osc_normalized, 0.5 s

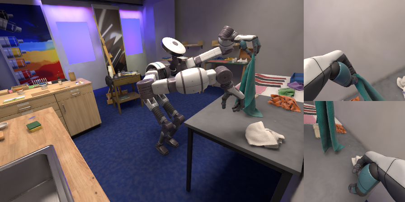R 800 -199 966, -23 5 -97, 79 59 -16, 39, tips 21 28 153, 30 88 155, 6 88 154. L 787 113 1255, 46 2 -89, -89 -7 -46, 0, tips 20 -48 154, 25 -67 155, 6 -62 155. Base. Camera 1106 -1068 1407, -72 57 -41, 65 76 -8

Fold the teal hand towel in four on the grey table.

[0.000, 0.000, 0.000, 0.000, 0.000, 0.000, 0.33, 0.000, 0.000, 0.000, 0.000, 0.000, 0.000, 0.000, 0.000, 0.000, -0.002, 0.019, 0.078, 0.362, 0.003, -0.092, 0.99, 0.000, 0.000, 0.000, 0.000, 0.000, 0.000, 0.000, 0.000, 0.000, 0.000, 0.000, 0.000]
